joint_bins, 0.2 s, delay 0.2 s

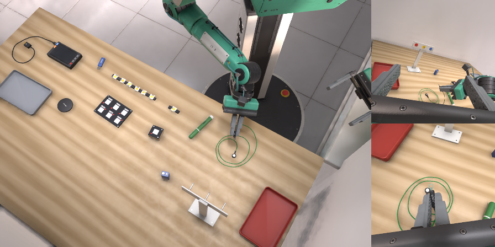R joints -30 13 -28 125 -38 -65 -135, 343 -191 103, 65 -23 -73, -19 -97 14, 7. L joints -19 38 -16 128 103 -35 122, 378 100 301, 38 -92 -7, -88 -38 27, 110. Torso joints 807. Camera 794 -361 1220, -41 0 -91, 11 99 -4

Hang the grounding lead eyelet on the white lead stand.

135 122 130 114 96 139 152 0 128 128 128 128 128 128 128 255 128
